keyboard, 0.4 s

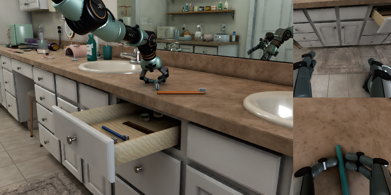R 44 242 1221, 22 82 53, 97 -19 -11, 17, tips 0 -19 130, 12 15 131, -12 14 131. L -847 247 1130, 61 63 49, 57 8 -82, 126, tips 0 75 145, 12 -74 147, -12 -74 147. Camera 407, 0 25 97, 100 0 0

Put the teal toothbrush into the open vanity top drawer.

R> x12 thumb 0 2 0 index 0 -6 0 middle 0 -3 0
